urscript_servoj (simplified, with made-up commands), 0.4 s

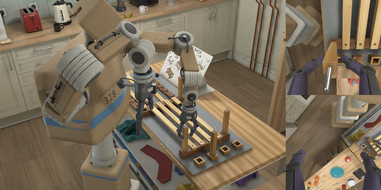R joints 145 28 -100 117 -83 50 88, 283 -201 526, 0 0 -100, 0 100 0, 126, tips 0 -74 146, 0 74 147. L joints 86 22 -116 95 -62 -3 28, 361 192 156, -4 -3 -100, 70 71 -5, 35, tips 0 26 146, 0 -26 146. Torso joints 750. Base. Camera 555 -1031 1161, -27 81 -53, 96 29 -5
right: servoj([2.5278, 0.4942, -1.7459, 2.0440, -1.4476, 0.8749, 1.5308])
right: rq_move(0)
right: set_thumb([0.000, -0.074, 0.146])
right: set_index([0.000, 0.074, 0.147])
left: servoj([1.5079, 0.3811, -2.0164, 1.6497, -1.0885, -0.0526, 0.4812])
left: rq_move(185)
left: set_thumb([0.000, 0.026, 0.146])
left: set_index([0.000, -0.026, 0.146])
set_torso([0.750])
set_base([0.000, 0.000, 0.0000])

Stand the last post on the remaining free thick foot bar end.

right: servoj([2.5281, 0.4944, -1.7447, 2.0455, -1.4473, 0.8755, 1.5328])
left: servoj([1.5244, 0.3202, -1.9224, 1.4403, -1.1874, 0.0355, 0.7567])
